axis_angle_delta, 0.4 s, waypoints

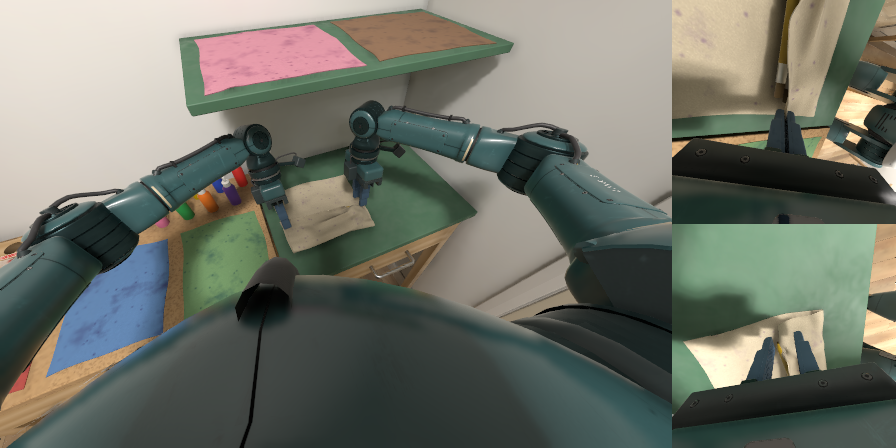R 496 -174 851, -12 3 -99, -98 -18 12, 28. L 460 33 842, -39 -13 -91, -90 -15 41, 2. Base. Head -13 54. Camera 100 -16 1308, 57 -13 -81, -22 -97 0

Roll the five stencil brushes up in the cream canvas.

right position: -0.2 -0.1 -1.1; rotation: 0.27 -0.96 -0.05 2.6
left position: 0.0 0.0 0.0; rotation: -0.08 1.00 0.00 0.1; gripper: 0.3
base: 0.0 0.0 0.0
